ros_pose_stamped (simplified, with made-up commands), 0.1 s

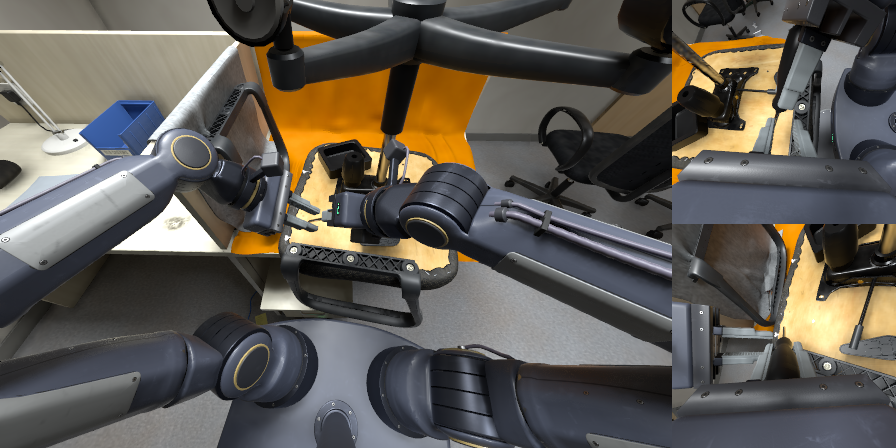R 298 50 232, 41 56 -72, 34 -83 -45, 27. L 297 98 217, 23 -65 -72, -97 -5 -25, 26. Base. Head 9 54. Camera 43 11 571, 57 9 -81, 15 -99 0
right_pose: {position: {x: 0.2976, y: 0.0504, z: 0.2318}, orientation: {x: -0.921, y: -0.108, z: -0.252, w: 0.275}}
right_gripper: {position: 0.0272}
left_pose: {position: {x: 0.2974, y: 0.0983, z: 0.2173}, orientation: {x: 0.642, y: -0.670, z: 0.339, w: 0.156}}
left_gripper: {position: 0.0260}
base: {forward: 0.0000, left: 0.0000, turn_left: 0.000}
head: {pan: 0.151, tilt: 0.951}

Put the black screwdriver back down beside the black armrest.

right_pose: {position: {x: 0.3072, y: 0.0187, z: 0.2268}, orientation: {x: -0.907, y: -0.090, z: -0.208, w: 0.356}}
right_gripper: {position: 0.0000}
left_pose: {position: {x: 0.3099, y: 0.0681, z: 0.2226}, orientation: {x: 0.629, y: -0.685, z: 0.341, w: 0.141}}
base: {forward: 0.0001, left: 0.0000, turn_left: 0.000}
head: {pan: 0.149, tilt: 0.951}
